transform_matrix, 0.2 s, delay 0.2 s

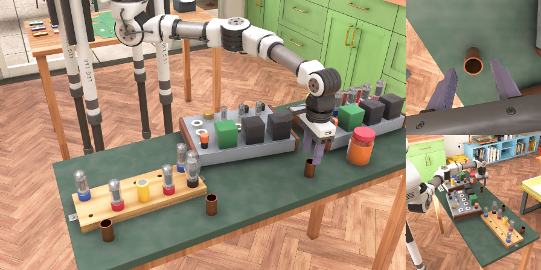R 878 248 75, 0 0 -100, -96 27 0, 48. Base. Camera 1504 -473 729, -73 42 -54, 51 86 -1
matrix: -0.271 -0.963 -0.004 0.878 -0.963 0.271 -0.001 0.248 0.002 0.004 -1.000 0.075; gripper: 0.048
base: 0.000 0.000 0.000

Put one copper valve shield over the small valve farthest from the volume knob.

matrix: -0.270 -0.963 -0.003 0.879 -0.963 0.270 0.000 0.250 0.001 0.003 -1.000 0.049
